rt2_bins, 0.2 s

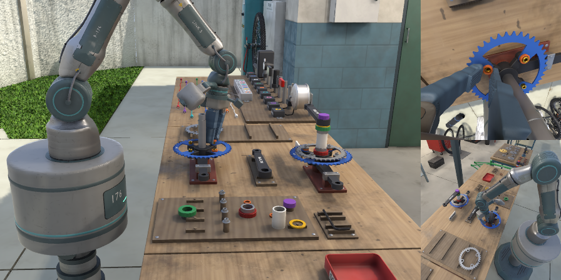R 407 179 71, -13 -13 -98, -20 -97 16, 17. Base. Camera 756 -1114 513, -25 92 -32, 97 26 0

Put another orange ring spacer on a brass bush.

0 128 127 127 128 128 128 214 128 128 128
